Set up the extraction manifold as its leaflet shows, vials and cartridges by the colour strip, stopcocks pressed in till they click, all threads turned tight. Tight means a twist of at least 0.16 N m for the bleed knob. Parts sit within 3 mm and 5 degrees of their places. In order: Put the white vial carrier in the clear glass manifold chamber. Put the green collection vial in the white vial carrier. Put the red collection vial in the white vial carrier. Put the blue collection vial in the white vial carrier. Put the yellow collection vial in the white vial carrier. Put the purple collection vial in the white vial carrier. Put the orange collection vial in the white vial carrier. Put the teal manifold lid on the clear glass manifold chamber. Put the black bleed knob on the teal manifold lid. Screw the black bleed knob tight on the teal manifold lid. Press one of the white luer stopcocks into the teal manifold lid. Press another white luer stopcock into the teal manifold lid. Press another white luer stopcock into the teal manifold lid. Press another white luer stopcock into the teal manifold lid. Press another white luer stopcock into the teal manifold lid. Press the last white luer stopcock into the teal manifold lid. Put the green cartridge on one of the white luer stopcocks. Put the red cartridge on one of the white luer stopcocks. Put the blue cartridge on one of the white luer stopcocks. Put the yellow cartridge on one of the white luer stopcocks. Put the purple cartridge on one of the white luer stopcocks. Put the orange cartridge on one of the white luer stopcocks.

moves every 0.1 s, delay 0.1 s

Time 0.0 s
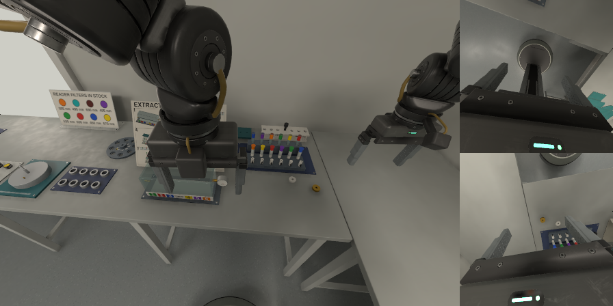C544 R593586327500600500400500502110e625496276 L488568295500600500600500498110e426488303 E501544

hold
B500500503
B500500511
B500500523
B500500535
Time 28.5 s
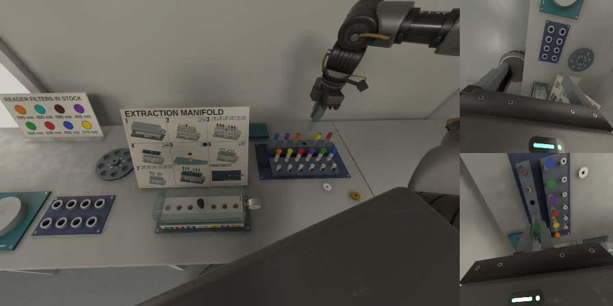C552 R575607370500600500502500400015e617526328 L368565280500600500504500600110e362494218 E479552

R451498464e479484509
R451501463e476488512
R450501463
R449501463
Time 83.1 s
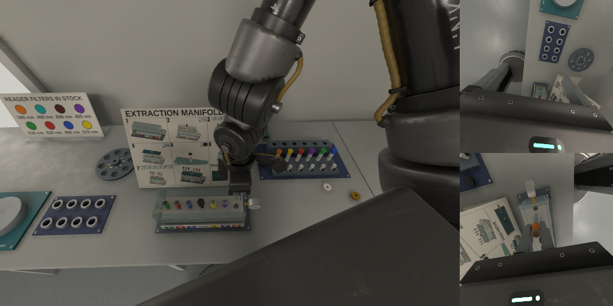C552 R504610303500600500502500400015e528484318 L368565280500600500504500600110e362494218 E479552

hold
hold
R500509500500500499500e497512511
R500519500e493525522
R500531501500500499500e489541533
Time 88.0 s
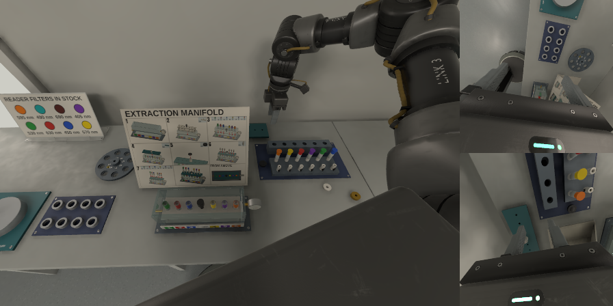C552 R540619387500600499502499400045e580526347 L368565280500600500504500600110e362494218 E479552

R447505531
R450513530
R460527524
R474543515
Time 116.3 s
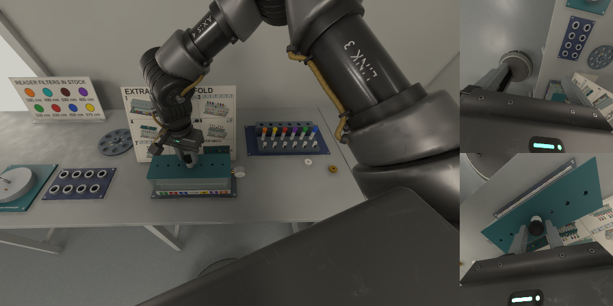C552 R467617333500600500402500520036e517508332 L368564280500600500504500600110e362493218 E479552

R500500500500465500500
R501500500500481500500
R500500500500493500500
hold
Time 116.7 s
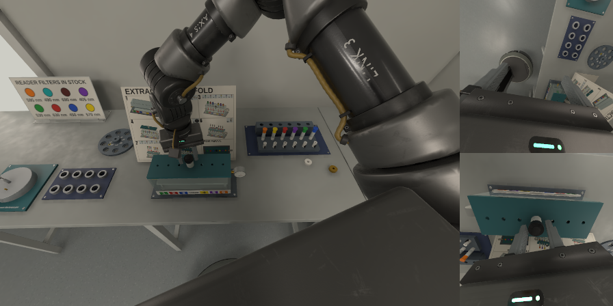C552 R467617333500600500405500469036e516506329 L368564280500600500504500600110e362493218 E479552

R500500500500500500464
hold
hold
hold
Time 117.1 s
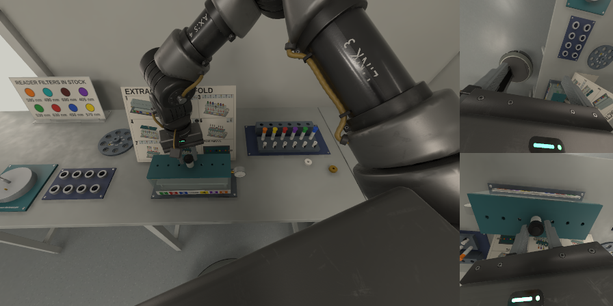C552 R467617333500600500405500468029e515506329 L368564280500600500504500600110e362493218 E479552

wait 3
R501500500500503500500
R501500500500506500500
R500500500500507500500
R500500500500508500500
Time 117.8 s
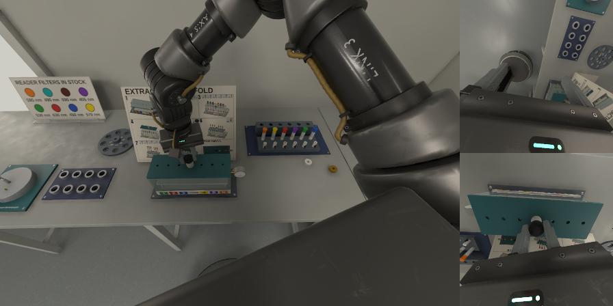C552 R467617333500600500404500472028e516506330 L368564280500600500504500600110e362493218 E479552

R500500500500515500500
R500500500500524500500
R500500500500538500500
R500500500500550500500
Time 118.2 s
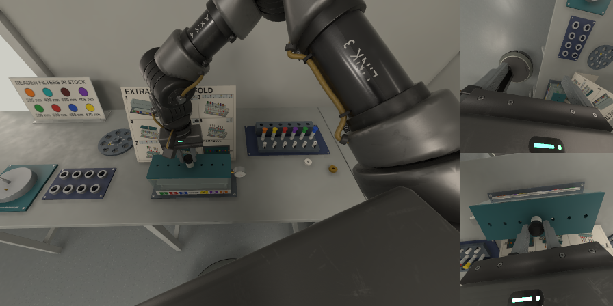C552 R467617333500600500400500491028e516507331 L368564280500600500504500600110e362493218 E479552

R500500500500557500500
R500500500500560500500e505510508
R500500500500561500500
R500500500500560500500
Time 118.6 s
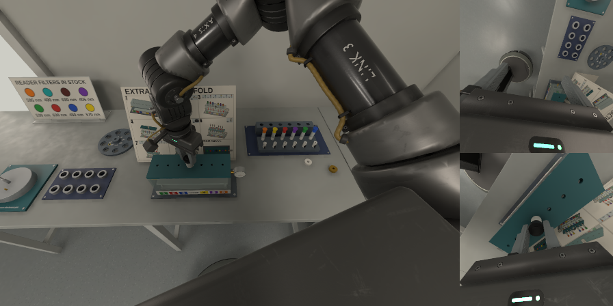C552 R467617333500600500420500560028e518511334 L368564280500600500504500600110e362493218 E479552

R500500500500560500500
R500500500500560500500e504510507
R500500500500560500500
R500500500500560500500
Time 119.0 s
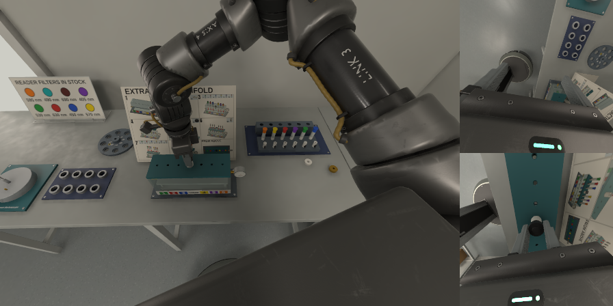C552 R467617333500600500489500599028e520516337 L368564280500600500504500600110e362493218 E479552

R500500500500561500500
R501500500500561501500
R501500500500560501500e505510506
R500500500500559500500
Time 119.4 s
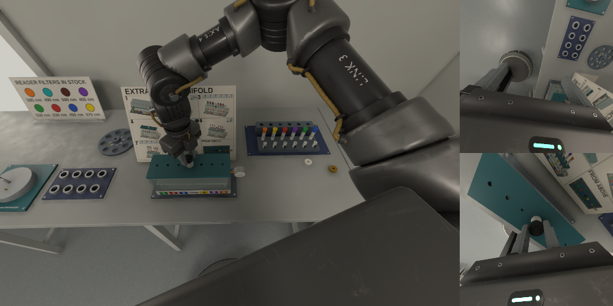C552 R467617333500600500565500576028e522521340 L368564280500600500504500600110e362493218 E479552

R500500500500559500500
R500500500500560500500
R500500500500560500500e501508503
R500499500500561500500e501499500
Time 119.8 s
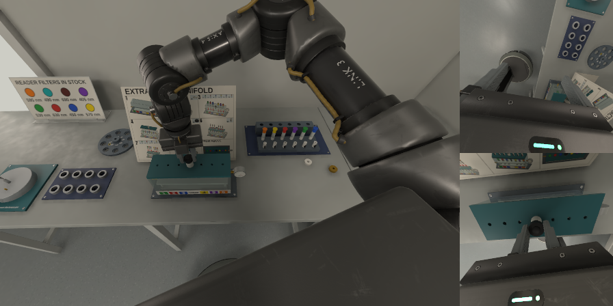C552 R467617333500600501600500506028e523525342 L368564280500600500504500600110e362493218 E479552

R500499500500560501500
R501499500500560501500e501499500
R501500500500560500500e501498500
R500500500500560500500
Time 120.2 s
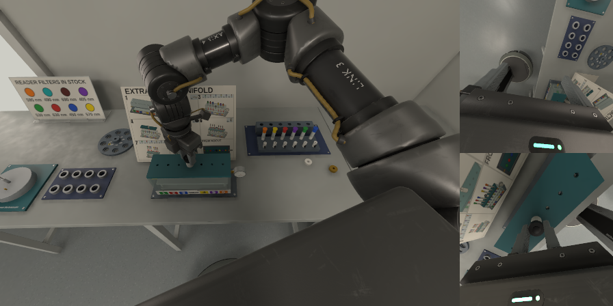C552 R467617333500600500572500431028e523526342 L368564280500600500504500600110e362493218 E479552

R500499500500560500500e500499500
R500499500500561501500e501498500
R501499500500561501500
R500499500500557500500e501499500
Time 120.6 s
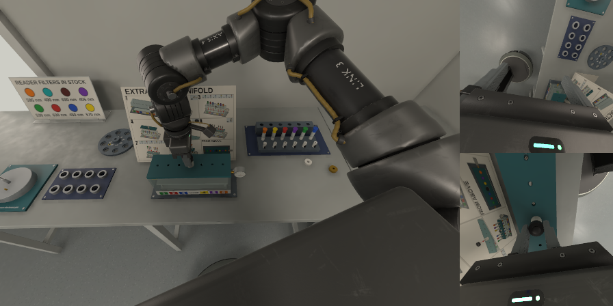C552 R467617333500600500499500400028e523526342 L368564280500600500504500600110e362493218 E479552

R500499500500547500500
R500499500500535500500e500497499
R500499500500519500500
R501499500
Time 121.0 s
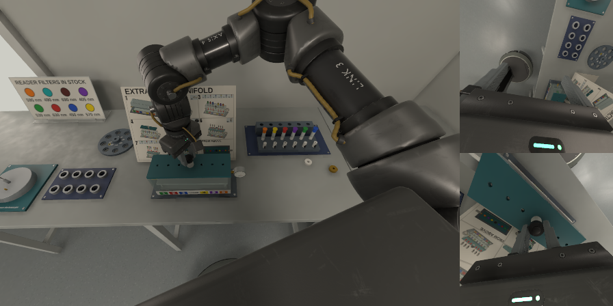C552 R467617333500600500438500421028e523526342 L368564280500600500504500600110e362493218 E479552

hold
hold
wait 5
R501498499500500500510
R501498499500500500508
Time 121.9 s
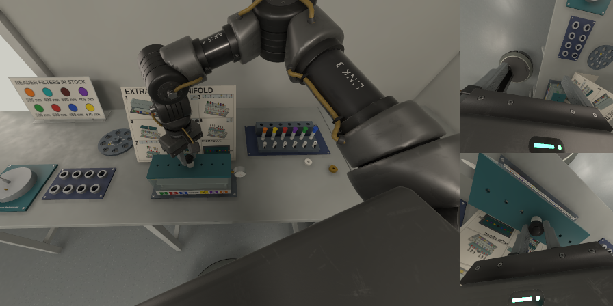C552 R467617333500600500434500425028e523526342 L368564280500600500504500600110e362493218 E479552

hold
hold
R500500500500494500500
R500501500500484500500
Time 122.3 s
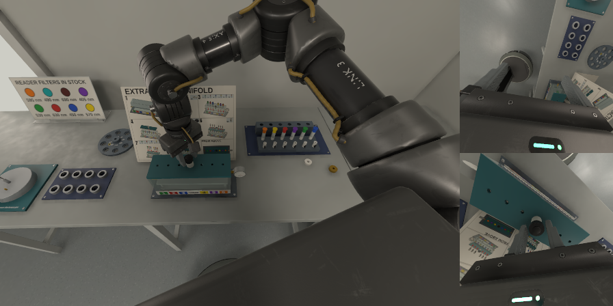C552 R467617333500600500434500425036e523526343 L368564280500600500504500600110e362493218 E479552

R500500500500470500500
R500500500500455500500
R500500500500444500500e497488495
R500500500500439500500
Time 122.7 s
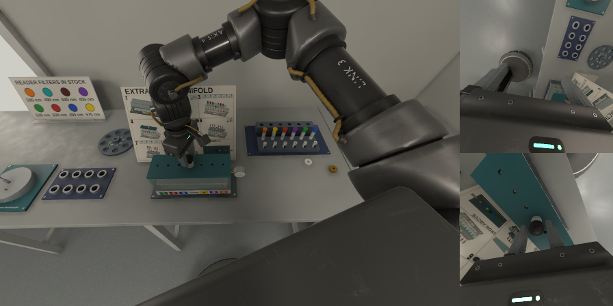C552 R467617333500600500475500403036e523524342 L368564280500600500504500600110e362493218 E479552

R500499500500439500500
R500500499500439500500e497487493
R500500500500439500500
R500500500500439500500
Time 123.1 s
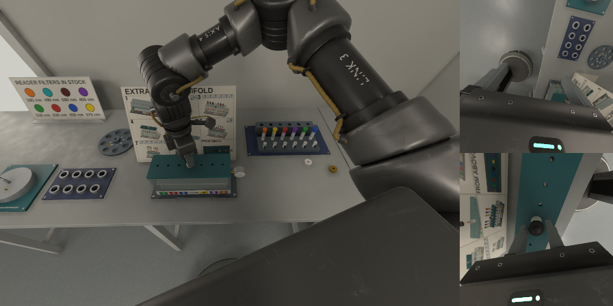C552 R467617333500600500554500416036e522519340 L368564280500600500504500600110e362493218 E479552

R500499500500439500500e496487493
R501500500500438500500
R501500500500439500500
R501500500500439500500e495488491
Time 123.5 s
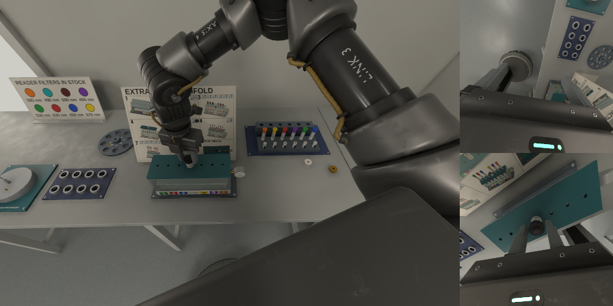C552 R467617333500600500599500484036e520515337 L368564280500600500504500600110e362493218 E479552

R500499500500440501500
R500499500500440501500
R500500500500440500500
R500500500500439500500e497496496
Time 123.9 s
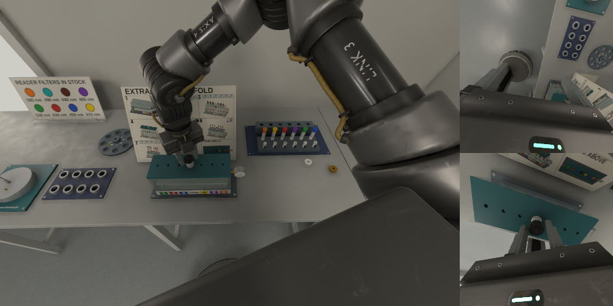C552 R467617333500600500579500561036e518510334 L368564280500600500504500600110e362493218 E479552

R500500500500438500500e500501501
R500500500500439500500
R501500501500438500500e500499499
R501500500500439500500e500500500
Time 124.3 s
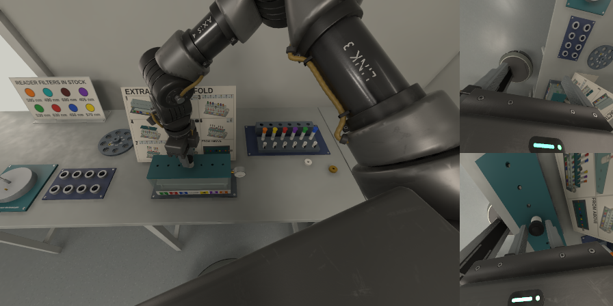C552 R467617333500600500508500600036e517509333 L368564280500600500504500600110e362493218 E479552

R500499499500439500500e501501501
R500499500500439500500e500500500
R500500500500439500500e500500500
R500500500500440500500e501500501
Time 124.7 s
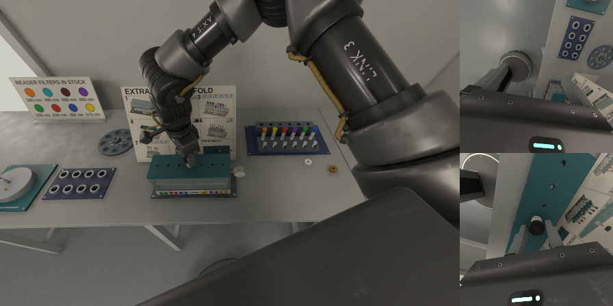C552 R467617333500600500432500573036e517509333 L368564280500600500504500600110e362493218 E479552

R500500500500439500500
R500500500500439500500
R500500500500445500500
R500500500500458500500
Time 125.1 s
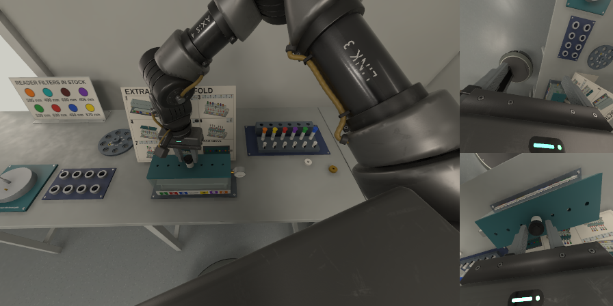C552 R467617333500600500400500501036e517508331 L368564280500600500504500600110e362493218 E479552

R500500500500473500500
R501500500500487500500
hold
hold
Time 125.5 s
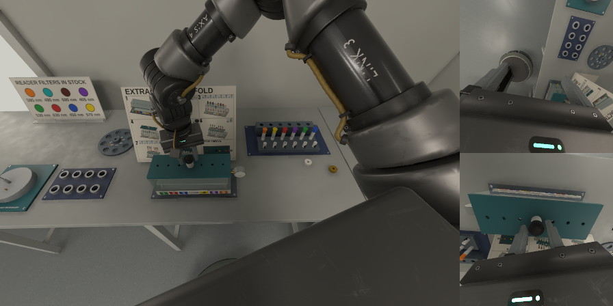C552 R467617333500600500405500468036e516506330 L368564280500600500504500600110e362493218 E479552

R500499500500501500464
hold
hold
hold
hold
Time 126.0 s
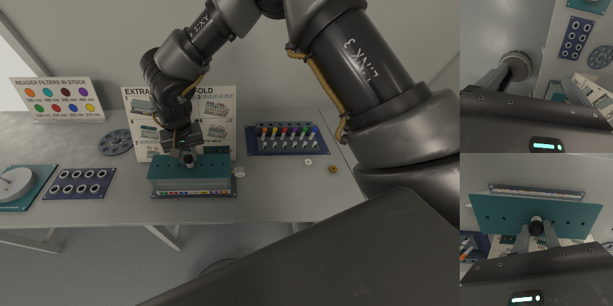C552 R467617333500600500405500469029e516506330 L368564280500600500504500600110e362493218 E479552

hold
R500501500500501500500
R500501500500504500500
R500502500500506500500
R500502500500507500500
R500502500500511500500
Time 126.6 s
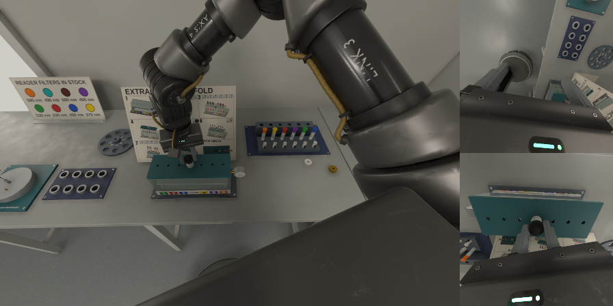C552 R467617333500600500404500473028e516506330 L368564280500600500504500600110e362493218 E479552

R500502500500519500500
R500502500500531500500
R500502500500545500500
R500502500500556500500e506510509
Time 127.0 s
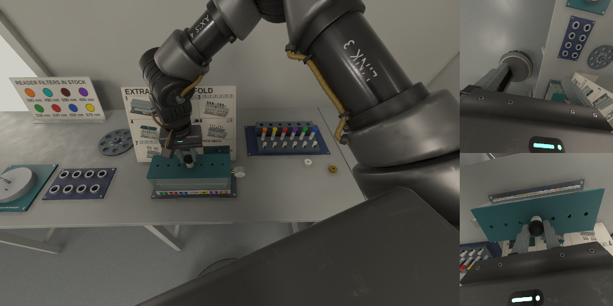C552 R467617333500600500400500497028e516508331 L368564280500600500504500600110e362493218 E479552

R500502500500560500500
R500502500500561500500
R500502500500560501500
R500502500500560501500e505512508
